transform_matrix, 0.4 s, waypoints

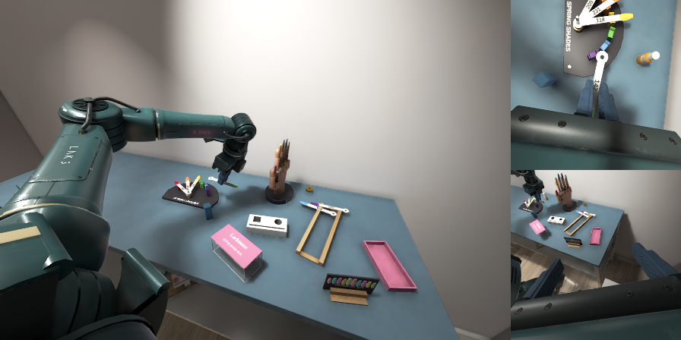R 285 -283 355, 60 57 -56, 74 -66 12, 110. L 470 441 89, -5 40 -91, 99 13 0, 10. Base. Head 35 31. Camera 103 52 440, 70 49 -51, 57 -82 0
right matrix: 0.300 0.741 0.601 0.285 0.484 -0.661 0.573 -0.283 0.822 0.119 -0.557 0.355; gripper: 0.110
left matrix: -0.120 0.991 -0.052 0.470 0.906 0.131 0.403 0.441 0.407 0.002 -0.914 0.089; gripper: 0.010
base: 0.000 0.000 0.000
head: 0.610 0.539

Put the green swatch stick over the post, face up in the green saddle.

right matrix: 0.300 0.741 0.601 0.285 0.484 -0.661 0.574 -0.283 0.822 0.119 -0.557 0.355
left matrix: -0.691 0.655 -0.306 0.466 0.598 0.756 0.268 0.497 0.406 0.002 -0.914 0.090; gripper: 0.000
